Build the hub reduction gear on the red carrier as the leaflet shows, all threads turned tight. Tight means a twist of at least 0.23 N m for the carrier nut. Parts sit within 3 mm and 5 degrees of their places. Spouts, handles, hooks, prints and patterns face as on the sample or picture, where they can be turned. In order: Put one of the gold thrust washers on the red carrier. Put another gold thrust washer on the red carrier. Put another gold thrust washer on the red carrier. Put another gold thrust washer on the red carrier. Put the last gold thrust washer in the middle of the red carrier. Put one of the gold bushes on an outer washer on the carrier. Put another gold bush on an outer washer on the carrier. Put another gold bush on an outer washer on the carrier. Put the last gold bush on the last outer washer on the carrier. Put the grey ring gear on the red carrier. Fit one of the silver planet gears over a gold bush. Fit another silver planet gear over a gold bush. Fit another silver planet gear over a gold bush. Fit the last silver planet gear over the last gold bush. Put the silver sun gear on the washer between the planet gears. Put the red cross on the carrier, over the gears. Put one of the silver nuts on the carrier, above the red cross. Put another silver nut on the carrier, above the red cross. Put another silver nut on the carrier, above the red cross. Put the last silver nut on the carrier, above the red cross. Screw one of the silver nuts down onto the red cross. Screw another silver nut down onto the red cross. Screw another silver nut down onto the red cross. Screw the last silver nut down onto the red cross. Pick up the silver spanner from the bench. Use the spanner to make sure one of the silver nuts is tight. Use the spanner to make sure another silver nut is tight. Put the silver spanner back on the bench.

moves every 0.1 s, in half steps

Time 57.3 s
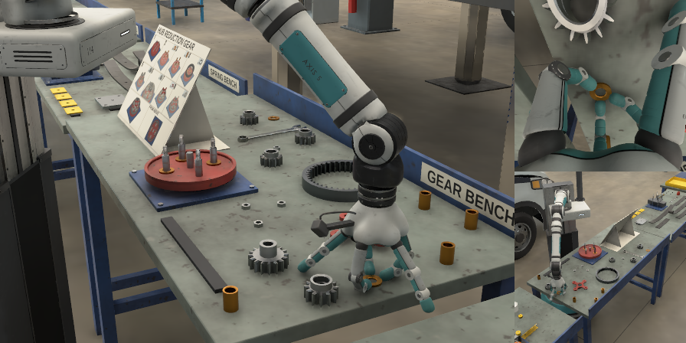C521 R544642492500600500556500583028t500478632i611464631m513518632r487518632l390464631e476513529

R496480502i497501503m499499499l503501503
R495462503m499498499r501498499l504501503
R492444507t500503498i498501502r502498499l504501503
R483436514t500504498i498501502m498497499r502497498l504501503
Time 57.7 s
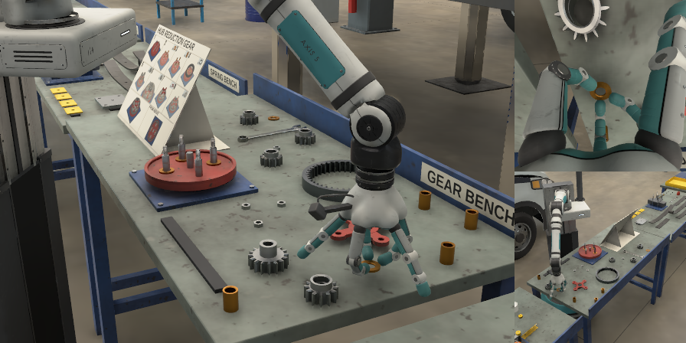C521 R543633493500600500556500583028t500478632i608465633m513518632r487518632l395466636e475506530

R475436521i498501502l504501503
R464444529t500505498i498500502m497496498r503496498l504501503
R454454537t500506497i498500502m497495497r503495497l504502503
R446466543i498501502r504495497l505502503
